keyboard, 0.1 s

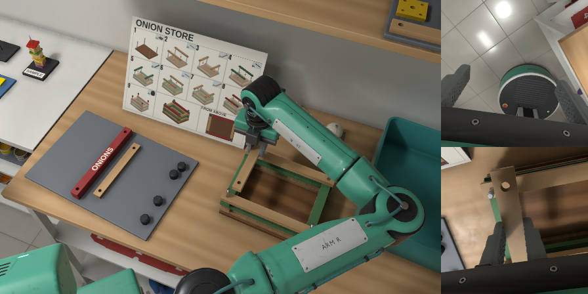R 116 910 644, 4 100 -1, 91 -4 -42, 23. L -701 848 521, 0 100 0, 91 0 40, 110. Base. Camera 1060, 2 81 58, 100 -2 0

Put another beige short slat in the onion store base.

R> a8 f1 s1 x23
